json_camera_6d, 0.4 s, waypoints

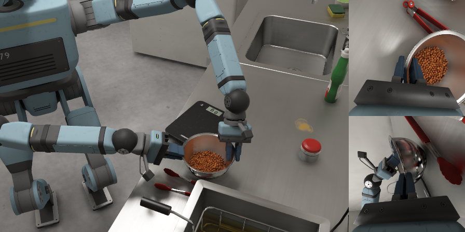R 15 113 1176, 94 22 25, -33 71 62, 3. L 182 125 1190, -4 98 20, -100 -4 -3, 16. Camera 956, -1 -74 -67
{"right": {"position": [0.015, 0.113, 1.176], "rotation": [0.046, 0.667, -0.744, -0.333, 0.712, 0.618], "gripper": 0.003}, "left": {"position": [0.182, 0.125, 1.190], "rotation": [0.018, 0.205, -0.979, -0.999, -0.036, -0.026], "gripper": 0.016}}

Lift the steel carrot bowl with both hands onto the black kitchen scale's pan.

{"right": {"position": [0.017, 0.109, 1.172], "rotation": [0.045, 0.666, -0.745, -0.330, 0.714, 0.618], "gripper": 0.000}, "left": {"position": [0.180, 0.121, 1.185], "rotation": [0.016, 0.206, -0.978, -0.999, -0.038, -0.025], "gripper": 0.000}}
